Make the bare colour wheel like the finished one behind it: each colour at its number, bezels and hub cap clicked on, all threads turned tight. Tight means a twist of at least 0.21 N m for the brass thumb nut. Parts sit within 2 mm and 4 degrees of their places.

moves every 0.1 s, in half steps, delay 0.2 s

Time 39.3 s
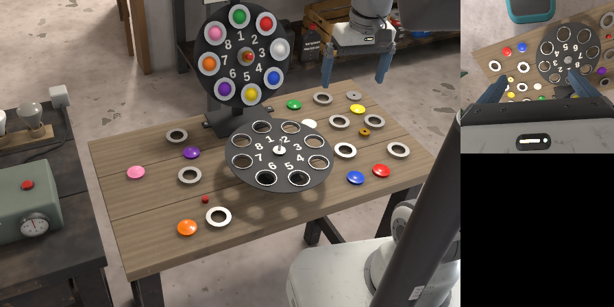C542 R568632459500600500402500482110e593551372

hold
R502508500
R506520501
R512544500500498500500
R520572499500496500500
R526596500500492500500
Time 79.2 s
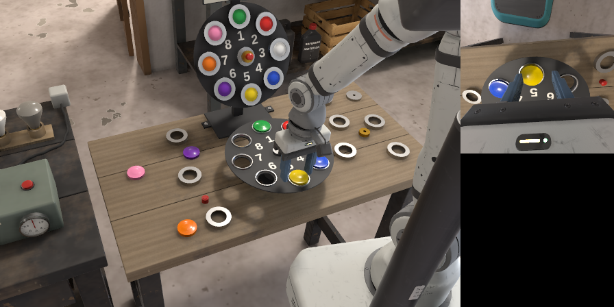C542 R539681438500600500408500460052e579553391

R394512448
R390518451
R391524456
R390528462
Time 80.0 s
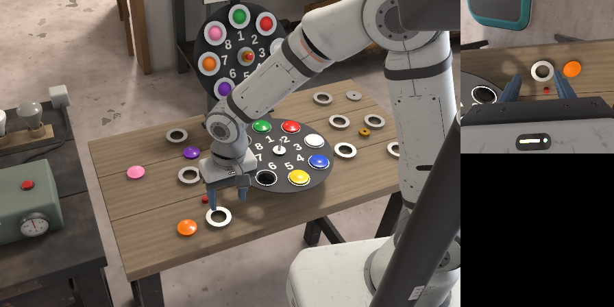C542 R498688421501600500408501460058e553560395

R427544491
R448542494
R472534498
R486522500
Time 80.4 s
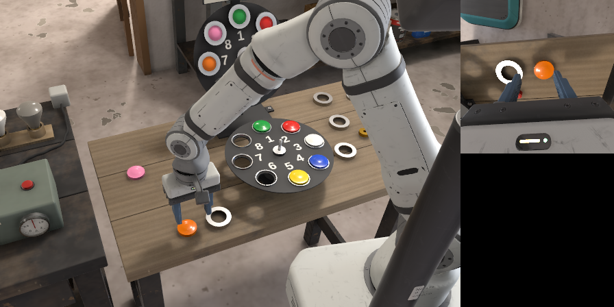C542 R482697419501600500408501460058e539568397

R496512501
hold
hold
R500498500
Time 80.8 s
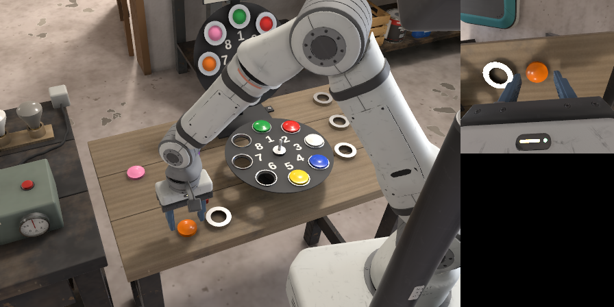C542 R481700419500600500408500460058e536570397

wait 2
R500508500
R500516500
R500522500
R500520500
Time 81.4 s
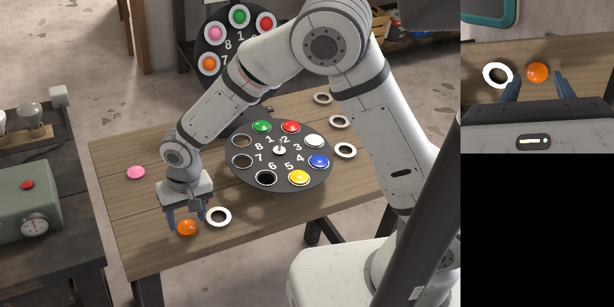C542 R481701419500600500408500460058e535570398

R502516500
R500510500
hold
hold
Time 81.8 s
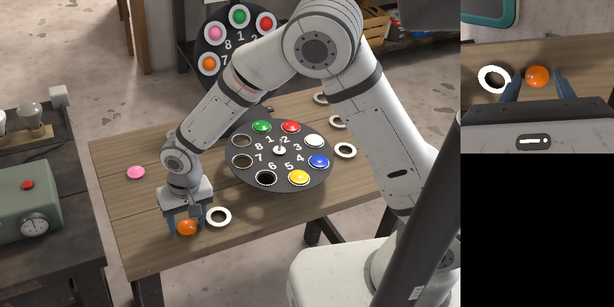C542 R481705419500600500408500460058e534572399

R500500500500500500482
hold
hold
hold
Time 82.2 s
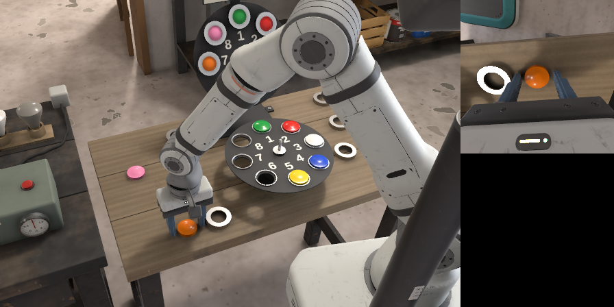C542 R480705419500600500408500460049e533572399

hold
hold
R500498500500500500496
hold
hold
R500500500
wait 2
R502490502
R505476505
R515458518
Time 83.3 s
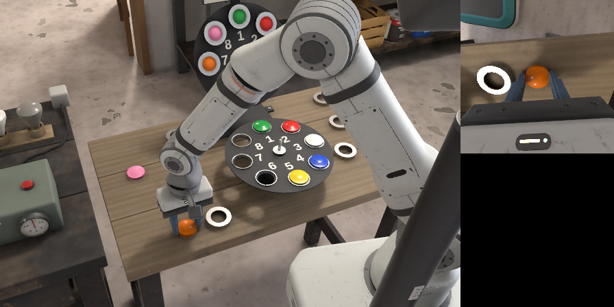C542 R480705419500600500408500460043e534572398

R530444533
R543438551
R555438563
R562444570
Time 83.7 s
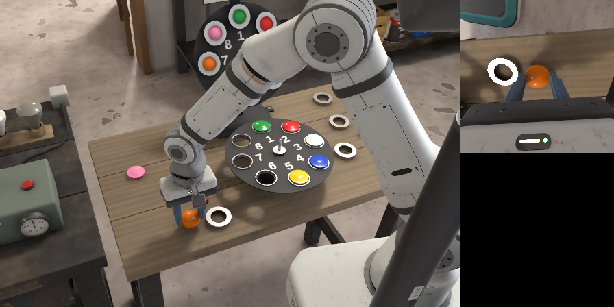C542 R484696424500600500408500460043e542566399

R566450574
R568456575
R568460575
R562468572
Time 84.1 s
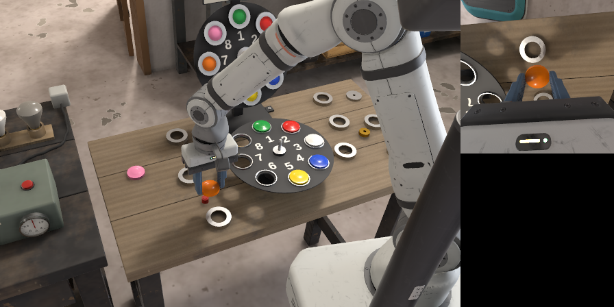C542 R497685438500600500408500460043e555561402

R557480565
R545498553
R533514539
R517520521
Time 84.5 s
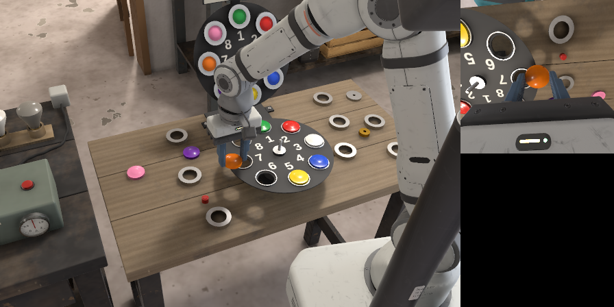C542 R509680451500600500408500460043e561559405

R509518509
hold
R500504500
hold
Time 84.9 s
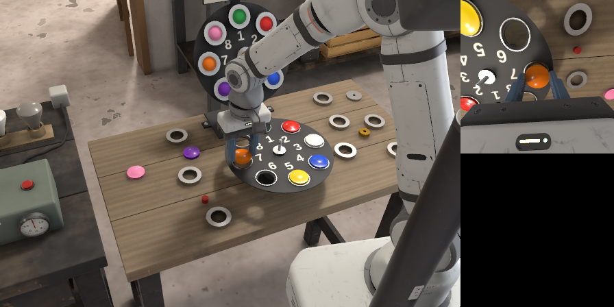C542 R512683456500600500408500460043e561561407

hold
hold
R502504500
R502510500
R502514500
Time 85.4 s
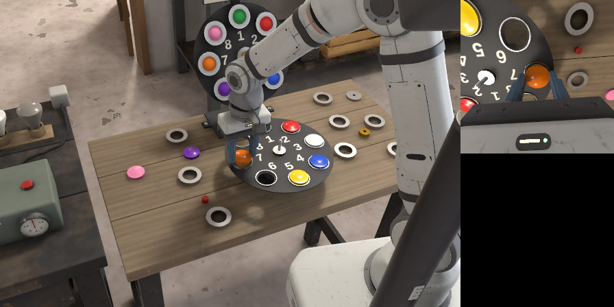C542 R512683456500600500408500460043e560561408

R500514500
R500510500
hold
hold
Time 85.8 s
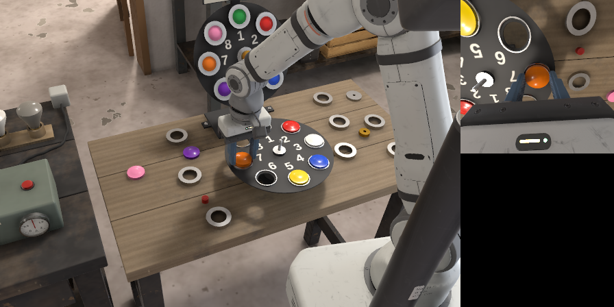C542 R512686456500600500408500460043e559562409

R500500500
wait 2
R500500500500500500510
R500500500500500500509
hold
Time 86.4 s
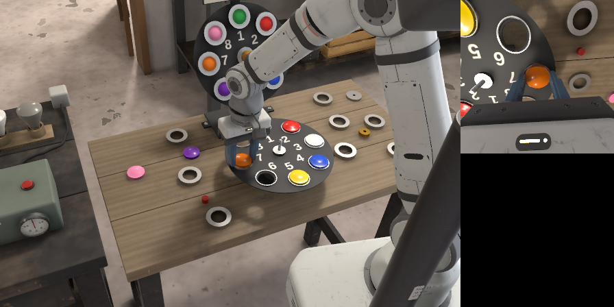C542 R512687456500600500408500460043e559562409

hold
R498494500
R494484499
R475478502
